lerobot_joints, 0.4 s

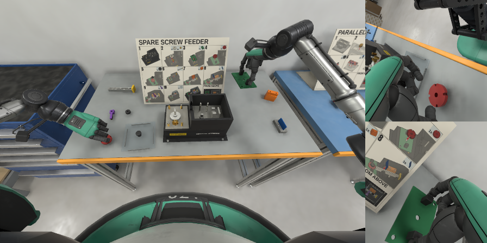R joints 51 46 -36 92 48 -76 20, 587 -274 1075, 1 -2 -100, 99 12 1, 54, tips 15 0 124, 15 93 126, 6 45 63, -10 42 56, -22 41 51. L joints 17 81 -34 102 118 -70 -116, 356 327 946, 25 -11 -96, 43 90 1, 30, tips 16 -16 107, 16 -78 107, 6 -43 74, -10 -40 66, -21 -39 59. Torso joints 365. Base. Head 0 52. Camera 86 0 1414, 60 0 -80, 0 -100 0
{"right_j1.pos": 50.5, "right_j2.pos": 46.3, "right_j3.pos": -36.0, "right_j4.pos": 92.4, "right_j5.pos": 48.4, "right_j6.pos": -75.7, "right_j7.pos": 19.7, "right_grip.pos": 56, "right_thumb_x.pos": 14.9, "right_thumb_y.pos": -0.5, "right_thumb_z.pos": 124.4, "right_index_x.pos": 15.3, "right_index_y.pos": 92.6, "right_index_z.pos": 125.9, "right_middle_x.pos": 6.1, "right_middle_y.pos": 44.5, "right_middle_z.pos": 63.1, "right_ring_x.pos": -10.3, "right_ring_y.pos": 41.7, "right_ring_z.pos": 56.4, "right_little_x.pos": -21.7, "right_little_y.pos": 41.2, "right_little_z.pos": 51.4, "left_j1.pos": 16.9, "left_j2.pos": 80.7, "left_j3.pos": -34.1, "left_j4.pos": 102.3, "left_j5.pos": 118.0, "left_j6.pos": -69.7, "left_j7.pos": -116.2, "left_grip.pos": 31, "left_thumb_x.pos": 15.9, "left_thumb_y.pos": -15.9, "left_thumb_z.pos": 106.9, "left_index_x.pos": 15.9, "left_index_y.pos": -78.5, "left_index_z.pos": 107.3, "left_middle_x.pos": 6.3, "left_middle_y.pos": -43.3, "left_middle_z.pos": 74.2, "left_ring_x.pos": -9.9, "left_ring_y.pos": -40.4, "left_ring_z.pos": 66.1, "left_little_x.pos": -21.5, "left_little_y.pos": -38.8, "left_little_z.pos": 59.4, "t1.pos": 365.3, "forward.pos": 0.0, "left.pos": 0.0, "turn_left.pos": 0.0, "pan.pos": -0.1, "tilt.pos": 52.0}

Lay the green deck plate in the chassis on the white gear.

{"right_j1.pos": 50.3, "right_j2.pos": 43.4, "right_j3.pos": -38.5, "right_j4.pos": 108.7, "right_j5.pos": 42.9, "right_j6.pos": -87.6, "right_j7.pos": 35.5, "right_grip.pos": 40, "right_thumb_x.pos": 16.0, "right_thumb_y.pos": 21.4, "right_thumb_z.pos": 124.5, "right_index_x.pos": 16.3, "right_index_y.pos": 71.9, "right_index_z.pos": 125.9, "right_middle_x.pos": 6.1, "right_middle_y.pos": 44.6, "right_middle_z.pos": 63.1, "right_ring_x.pos": -10.3, "right_ring_y.pos": 43.7, "right_ring_z.pos": 55.4, "right_little_x.pos": -21.7, "right_little_y.pos": 42.2, "right_little_z.pos": 50.5, "left_j1.pos": 16.8, "left_j2.pos": 80.7, "left_j3.pos": -34.1, "left_j4.pos": 102.3, "left_j5.pos": 118.0, "left_j6.pos": -69.7, "left_j7.pos": -116.2, "left_grip.pos": 32, "left_thumb_x.pos": 15.8, "left_thumb_y.pos": -15.7, "left_thumb_z.pos": 106.7, "left_index_x.pos": 15.7, "left_index_y.pos": -78.6, "left_index_z.pos": 107.3, "left_middle_x.pos": 6.4, "left_middle_y.pos": -43.2, "left_middle_z.pos": 73.6, "left_ring_x.pos": -9.9, "left_ring_y.pos": -40.6, "left_ring_z.pos": 65.9, "left_little_x.pos": -21.0, "left_little_y.pos": -39.3, "left_little_z.pos": 59.1, "t1.pos": 365.4, "forward.pos": 0.0, "left.pos": 0.0, "turn_left.pos": 0.0, "pan.pos": -0.1, "tilt.pos": 52.0}
